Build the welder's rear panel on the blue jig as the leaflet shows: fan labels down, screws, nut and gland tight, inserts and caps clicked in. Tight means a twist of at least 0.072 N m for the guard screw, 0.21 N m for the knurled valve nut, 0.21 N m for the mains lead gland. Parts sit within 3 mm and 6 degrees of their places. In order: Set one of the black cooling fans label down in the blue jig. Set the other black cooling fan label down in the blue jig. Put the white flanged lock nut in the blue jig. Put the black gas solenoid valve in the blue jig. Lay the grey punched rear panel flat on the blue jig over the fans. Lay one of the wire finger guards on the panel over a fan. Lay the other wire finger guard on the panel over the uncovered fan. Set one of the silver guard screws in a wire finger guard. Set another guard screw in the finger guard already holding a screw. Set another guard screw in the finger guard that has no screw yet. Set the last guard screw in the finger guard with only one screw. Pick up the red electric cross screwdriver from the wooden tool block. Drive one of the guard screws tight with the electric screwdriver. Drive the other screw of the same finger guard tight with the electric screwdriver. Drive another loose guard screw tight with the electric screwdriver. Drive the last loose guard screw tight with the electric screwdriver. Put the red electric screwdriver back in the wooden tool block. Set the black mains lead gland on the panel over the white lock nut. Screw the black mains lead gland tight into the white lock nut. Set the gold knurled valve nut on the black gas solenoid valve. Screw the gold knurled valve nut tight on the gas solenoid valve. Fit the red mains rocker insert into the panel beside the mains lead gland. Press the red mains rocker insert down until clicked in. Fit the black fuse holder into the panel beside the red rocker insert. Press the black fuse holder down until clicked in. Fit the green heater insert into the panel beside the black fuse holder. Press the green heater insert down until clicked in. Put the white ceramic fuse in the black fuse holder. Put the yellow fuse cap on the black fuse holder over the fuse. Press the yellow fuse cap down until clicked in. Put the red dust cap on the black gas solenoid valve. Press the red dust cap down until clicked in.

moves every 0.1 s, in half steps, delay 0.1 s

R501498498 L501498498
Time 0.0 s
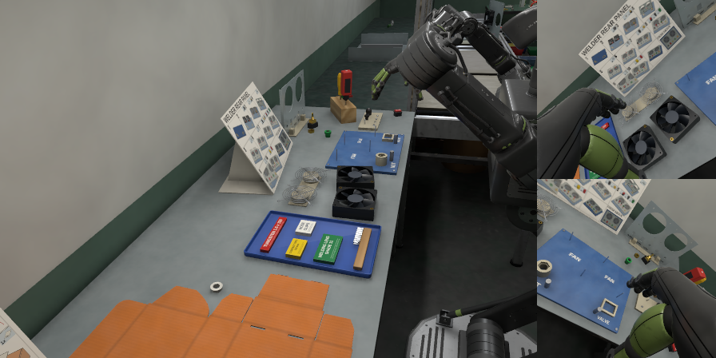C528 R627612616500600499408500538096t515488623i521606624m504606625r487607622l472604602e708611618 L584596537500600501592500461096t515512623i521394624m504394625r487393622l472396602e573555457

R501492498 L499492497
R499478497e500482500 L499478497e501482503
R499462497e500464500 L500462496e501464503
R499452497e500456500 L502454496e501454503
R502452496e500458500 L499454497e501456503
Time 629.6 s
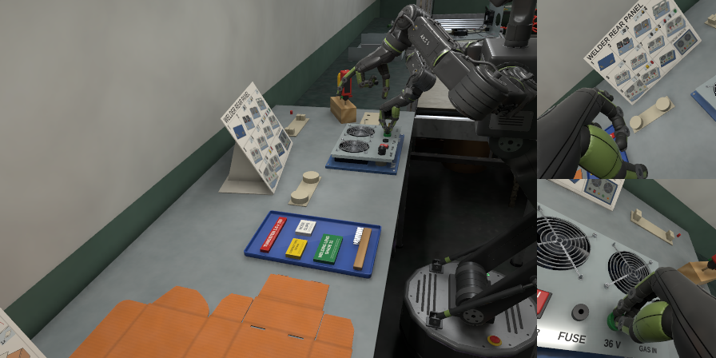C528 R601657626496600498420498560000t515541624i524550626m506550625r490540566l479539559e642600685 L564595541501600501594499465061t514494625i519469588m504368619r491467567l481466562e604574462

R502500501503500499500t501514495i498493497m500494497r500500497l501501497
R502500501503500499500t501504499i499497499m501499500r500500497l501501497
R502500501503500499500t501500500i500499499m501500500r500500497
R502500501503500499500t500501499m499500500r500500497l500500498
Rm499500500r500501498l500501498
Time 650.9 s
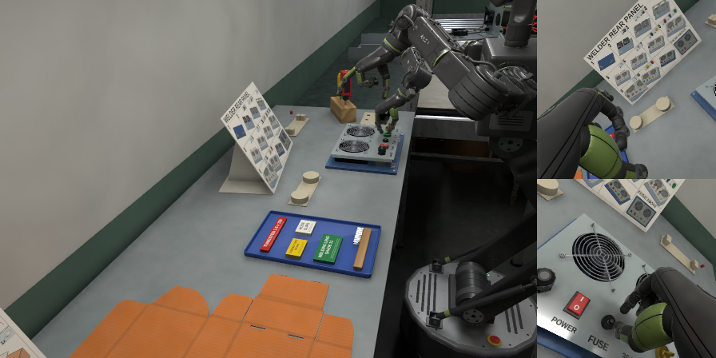C528 R595654614503600501407502537004t516533624i516560626m506543574r490540566l479539559e634594678 L564595541501600501594499465061t514494625i519469588m504368619r491467567l481466562e604574462

hold
Lt500501500i500498507m500503501
Lt501505500i501484526m499530507r500499500
Lt501512499i500453538m500570493r500498500l500499500
Lt501515498i497434527m501578466r500496498
Lt501513498i496446509m503553450r500497500l499497499
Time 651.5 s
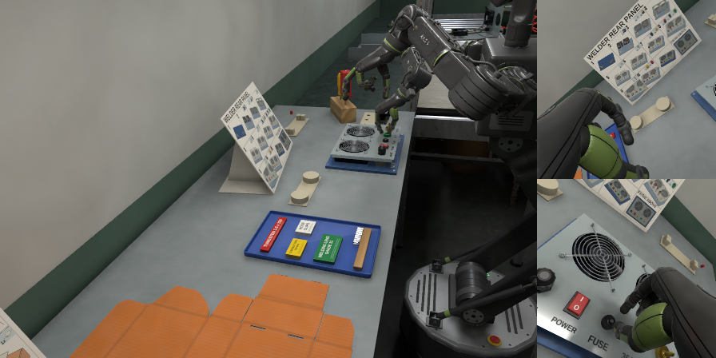C528 R595654614503600501407502537004t516533624i516560626m506543574r490540566l479539559e634594678 L564595541501600501594499465057t514499625i520452616m504403625r491466567l481466562e604574462

Li496469497l499496497
Lm501504484r499498500
Lr499498500l499498499
hold
Lt500496501i500502500r500498500
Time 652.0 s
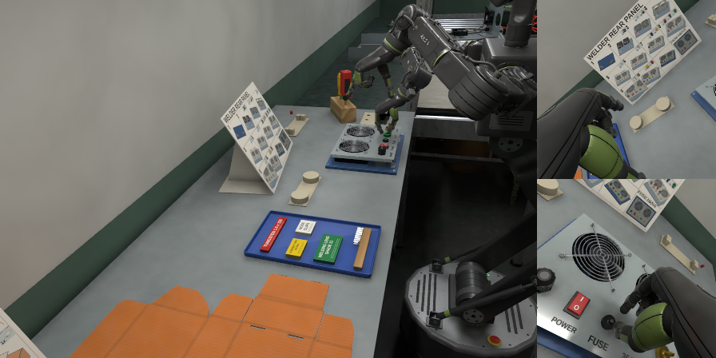C528 R595654614503600501407502537004t516533624i516560626m506543574r490540566l479539559e634594678 L564595541501600501594499465072t515513623i516394624m506457575r490462566l479461559e604574462

R501486503 L496494494t500482502i500511502
R503470503 L488492483500498500500i500513501
R507446514 L472508465499496502500t499487501i499515501r500499500
R511428529 L458530448499494502500t499490500i499512500
R516422547 L448546436501494503500t500489500i500512500
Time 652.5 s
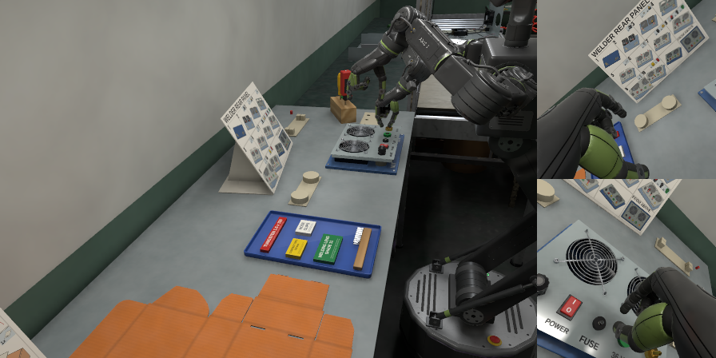C528 R595646616503600501407502537004t516533624i516560626m506543574r490540566l479539559e635591680 L559596536500600500594500466046t515495625i515411625m506457575r490460566l478461560e605576460

R520424562502500501500 L445552433501494503500t500489500i500511500
R523428570 L445554433499494502500t500490500i500512500
R525430575e586468548 L445556433499494502500t500492500i500507500
R523432574499500502500 L445554433501492503500t500497500i500505500
R523428574 L442556430500492504500t500497500i500503500
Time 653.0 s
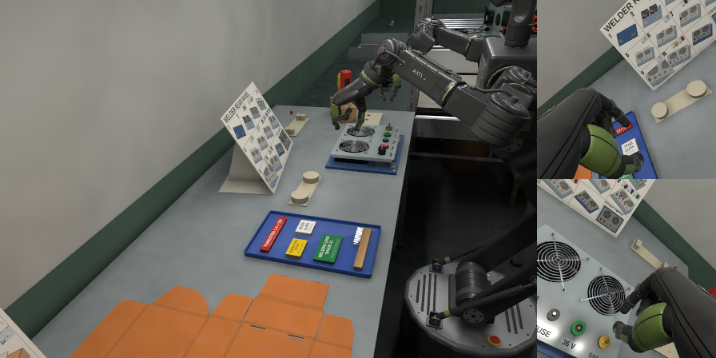C528 R601626633502600501407502537004t516533624i516560626m506543574r490540566l479539559e653581692 L544611517500600501596501472023t515480625i515427626m506457575r490460566l478461560e612586453

R523430574 L442556430500492504500t501494499i501508499m500500499r500500499
R523432574 L443554432501494503500t500498500i500502500r499500500
R523432574502500501500 L443554432499494502500t500499500r499500500
R523430574 L443554432498492504500t500501500r500500501
R524432573 L443554432500492504500m500500501
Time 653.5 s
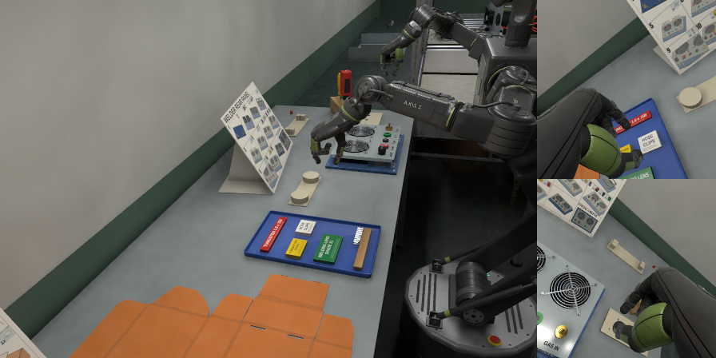C528 R607607653501600500407500537004t516533624i516560626m506543574r490540566l479539559e676579700 L527626498498600501598502478018t515477625i515430625m506457574r489460566l478461560e615591451

R522438567 L445552433500494504500
R518450552 L443552432498494504500e483496514
R514464537502502501500 L443552432498492504500r500500499
R508478521 L440552433500492504500
L442554434501492503500
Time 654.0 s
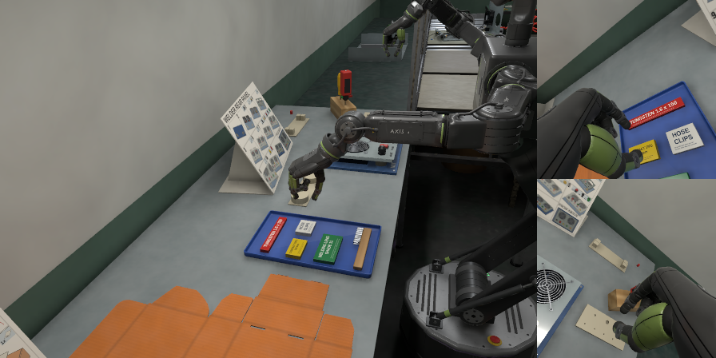C528 R611594667500600501407500537004t516533624i516560626m506543574r490540566l479539559e687579701 L511642480496600501599504485018t515477624i515430626m506457575r490460566l478461560e611591453

L444548435498494504500
L447546438498494504500
L456536451500494504500
L468524468
L482510485
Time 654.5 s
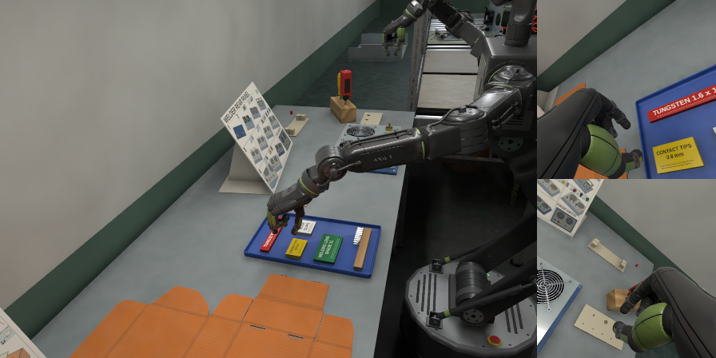C528 R611594667500600501407500537004t516533624i516560626m506543574r490540566l479539559e687579701 L498655464494600501599506490018t515477624i515430626m506457575r490460566l478461560e600595462

L495500498
hold
hold
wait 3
L501494503
hold
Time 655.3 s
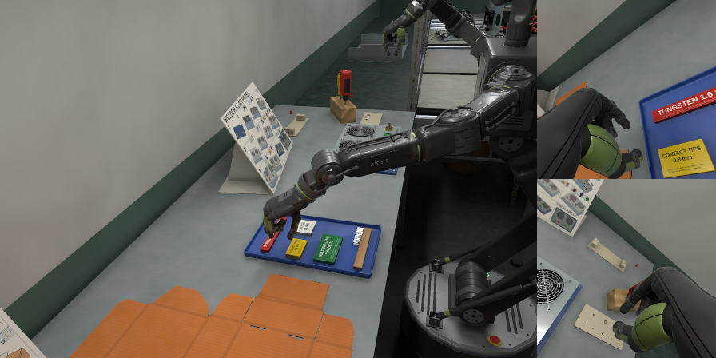C528 R611594667500600501407500537004t516533624i516560626m506543574r490540566l479539559e687579701 L496656463494600501599506490018t515477624i515430626m506457575r490460566l478461560e597597464

hold
hold
hold
B501504500
B502510500
B503516500
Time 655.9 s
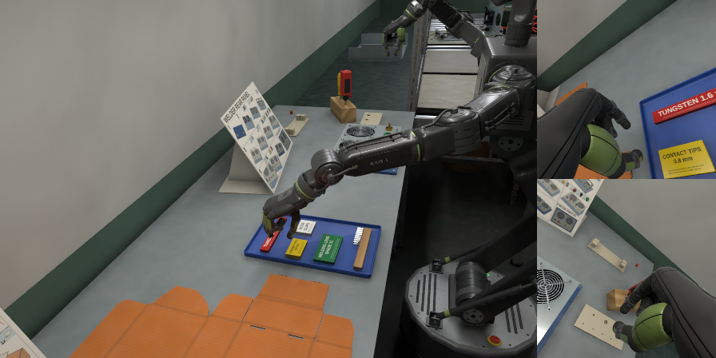C528 R611594667500600501407500537004t516533624i516560626m506543574r490540566l479539559e687579701 L496655463494600501599506490018t515477624i515430626m506457575r490460566l478461560e597597464

R499498493500500500500 B503521500
L500502496 B504527500
R502496496 B506533500
B507538500
B507542500
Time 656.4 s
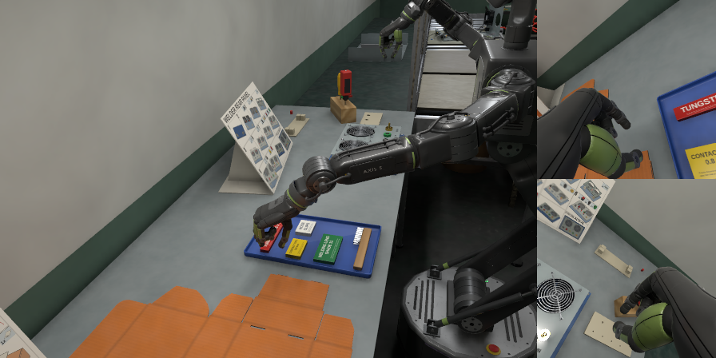C528 R605594656500600500407500537004t516533624i516560626m506543574r490540566l479539559e681579690 L489655452494600501599506490018t515477624i515430626m506457575r490460566l478461560e590597453

B508547500
R503498497 B509551500
B509555500
B509557500
B510560501
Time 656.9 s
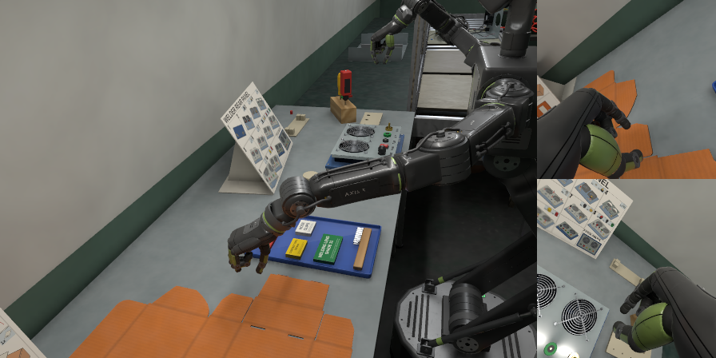C528 R592594634500600500407500537004t516533624i516560626m506543574r490540566l479539559e668579667 L476656429494600501599506490018t515477624i515430626m506457575r490460566l478461560e577597431

B511562501
B511564500
B511565500
B511565500
B511565500
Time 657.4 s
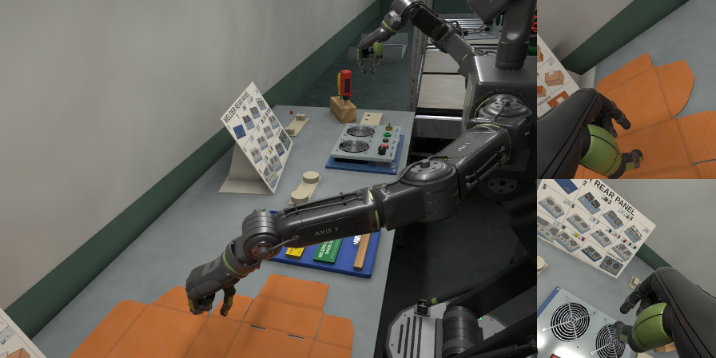C528 R575594604500600500407500537004t516533624i516560626m506543574r490540566l479539559e651579638 L459656399494600501599506490018t515477624i515430626m506457575r490460566l478461560e561597401

B511565500
B511563500
B511561500
B510558500
B509556501
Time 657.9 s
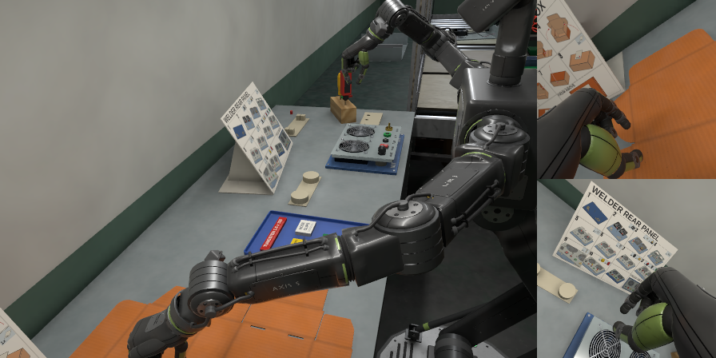C528 R557594573500600501407500537004t516533624i516560626m506543574r490540566l479539559e634579607 L442656368494600501599506490018t515477624i515430626m506457575r490460566l478461560e544597371

B509553500
B508548500
B508545500
B507540500
B506535500
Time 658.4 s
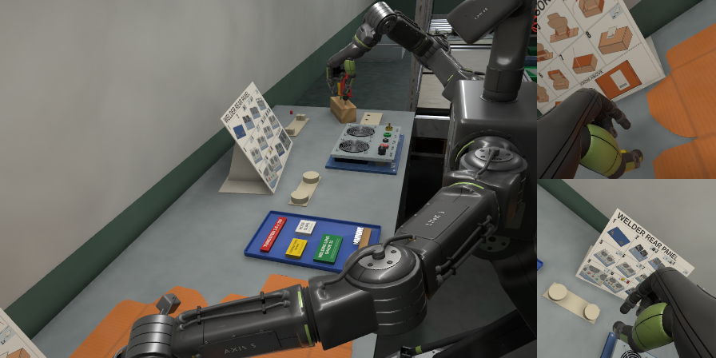C528 R544594549500600501407500537004t516533624i516560626m506543574r490540566l479539559e620579583 L428656344494600501599506490018t515477624i515430626m506457575r490460566l478461560e530596346

B505529500
B504524500
B503518500
B502512500
B501506500
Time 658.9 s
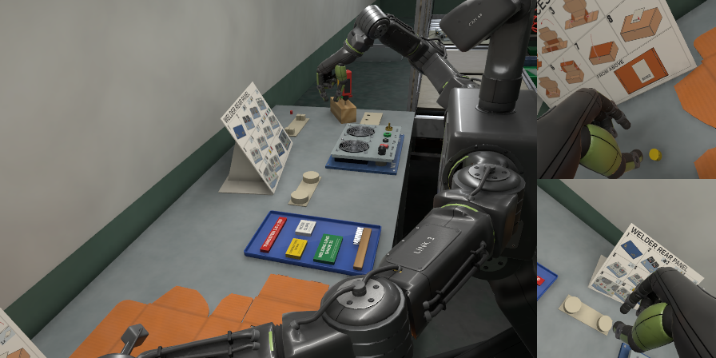C528 R536594536500600501407500537004t516533624i516560626m506543574r490540566l479539559e613579570 L421656331494600501599506490018t515477624i515430626m506457575r490460566l478461560e523596333

hold
hold
L508510506
L512526508
L512532508501500498500
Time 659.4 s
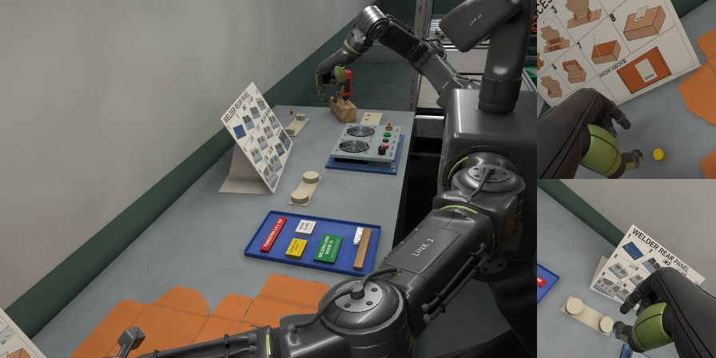C528 R536594535500600500407500537004t516533624i516560626m506543574r490540566l479539559e612579569 L421657331494600501599506490018t515477624i515430626m506457575r490460566l478461560e522597332

L512526508
L509514509
hold
hold
hold
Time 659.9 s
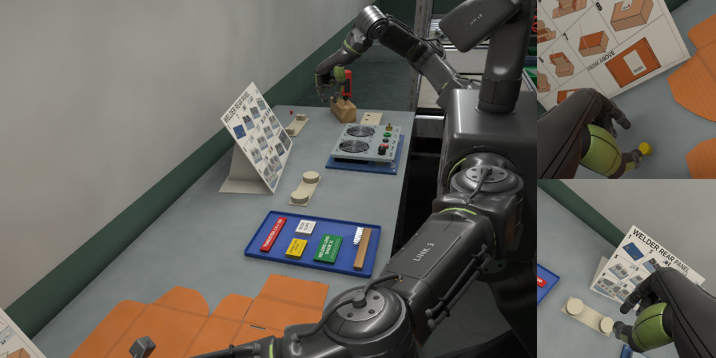C528 R535594534500600501407500537004t516533624i516560626m506543574r490540566l479539559e612579569 L423663332495600501599505490018t515477624i515430626m506457575r490460566l478461560e523598331

L503498499
hold
L502504501
L504514502
L504524500
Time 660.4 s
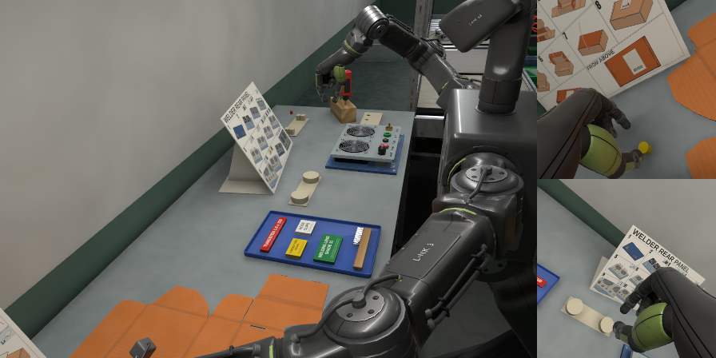C528 R535594534500600501407500537004t516533624i516560626m506543574r490540566l479539559e612579569 L423664332495600501599505490018t515477624i515430626m506457575r490460566l478461560e523599331

L505532498
L507534499
L506530501
L504518500
hold
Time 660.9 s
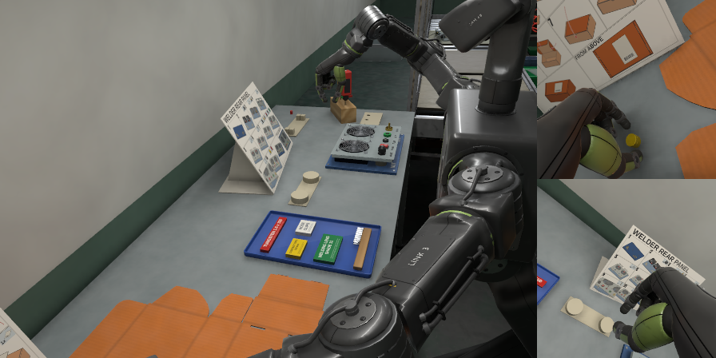C528 R535594534500600501407500537004t516533624i516560626m506543574r490540566l479539559e612579569 L424673332495600501599505490018t515477624i515430626m506457575r490460566l478461560e522602332

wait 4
L503496499
hold
hold
hold
L504498502
hold
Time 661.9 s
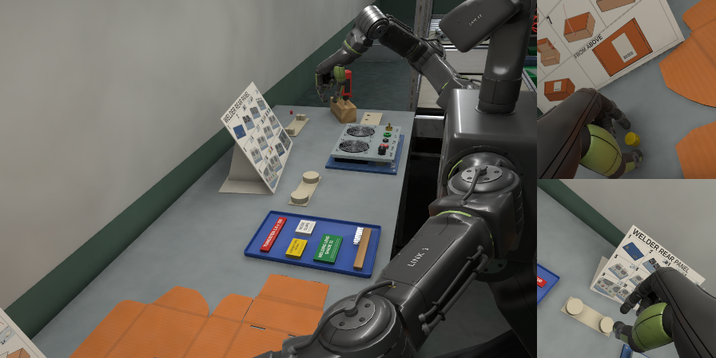C528 R535594534500600501407500537004t516533624i516560626m506543574r490540566l479539559e612579569 L424673331495600501599505490018t515477624i515430626m506457575r490460566l478461560e522603332

L504498502
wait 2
Lt500495500i500505500
hold
Lt500495500i500506500
Lt500495500i500506500
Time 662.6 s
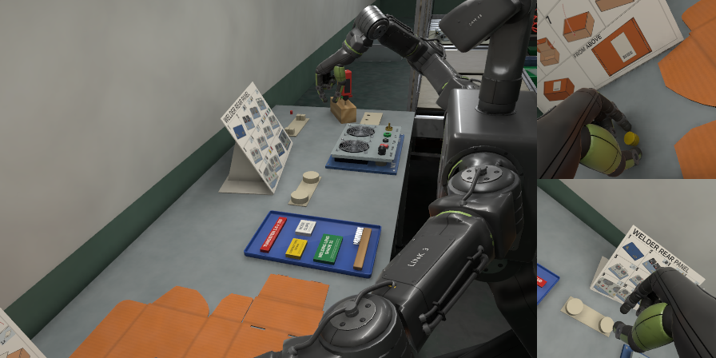C528 R535594534500600501407500537004t516533624i516560626m506543574r490540566l479539559e612579569 L424673331495600501599505490012t515473624i515434626m506457575r490460566l478461560e522603332

Lt500496500i500506500
Lt500496500i501506500
Lt500495500i501506500
Lt500496499i501505499m500500499
Lt500494498i500506497m500500497r500500497l501499498
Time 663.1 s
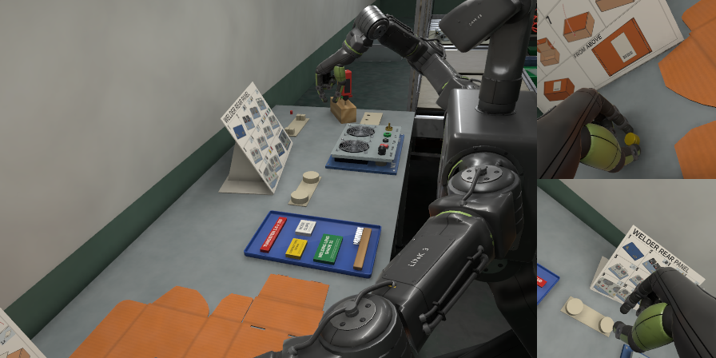C528 R535594535500600501407500537004t516533624i516560626m506543574r490540566l479539559e612579569 L424673331495600501599505490006t515469625i516440627m506457575r490460566l478461560e522603332

hold
Lt501490498i501508498m500500497r500500497l501499497
Lt501491498m500500497r500500497
hold
L503494503i501509498m500500497r500499498l500500498
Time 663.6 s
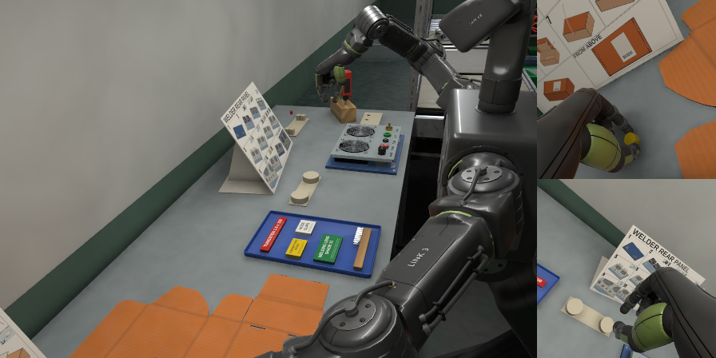C528 R535594534500600501407500537004t516533624i516560626m506543574r490540566l479539559e612579569 L424673331495600501599505490005t515468625i516440626m506457570r490460562l479460556e522603332

L506480507
L512464517
L527458541500502500500m500499498r500499498l500499499
L544462568500504500500
L554472584500504500500
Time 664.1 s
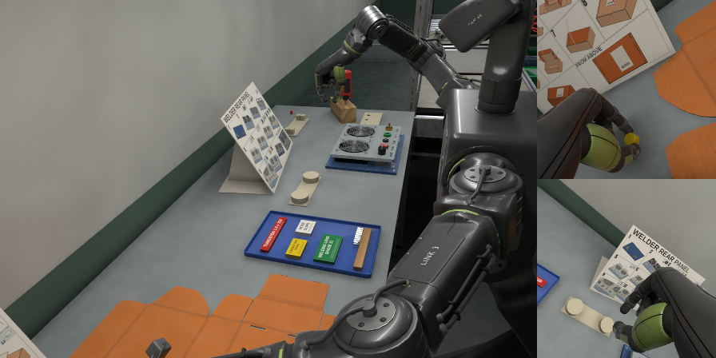C528 R535594534500600501407500537004t516533624i516560626m506543574r490540566l479539559e612579569 L428667337495600501599506489005t515468625i515440626m507456567r490459559l478459554e526599328

L557480592500504500500e530480474
L560484595501504498500
L559484597503504499500
L559484593503504499500
L559484593501504498500
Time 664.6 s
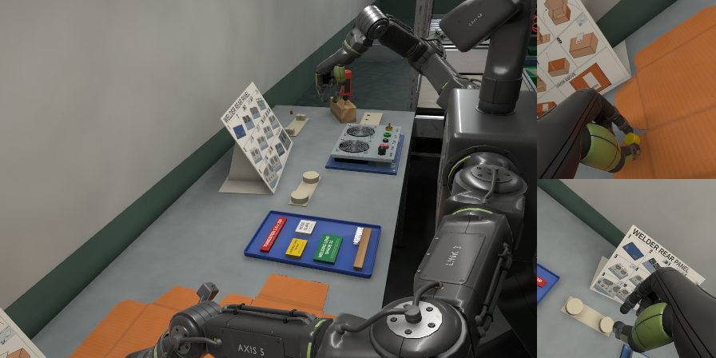C528 R535594535500600500407500537004t516533624i516560626m506543574r490540566l479539559e612579569 L443662362494600501599506486005t515468625i515440626m507455566r490458559l478459554e534595322

L559484593501504498500
L558484595500504500500
L558484595500504500500
L558484595501506498500e475494515
L559482593e468492523
